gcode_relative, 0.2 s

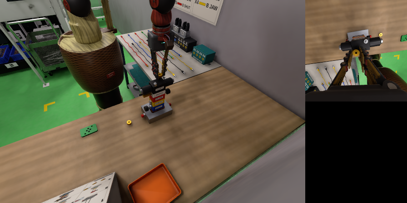R 582 70 272, 0 1 -100, -39 -92 -1, 24. Base. Camera 937 -314 650, -48 46 -74, 69 72 0

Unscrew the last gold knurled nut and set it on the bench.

G91 G1 X0.1 Y-0.6 Z-0.2 A-0.2 B-0.1 C10.6 S38.8
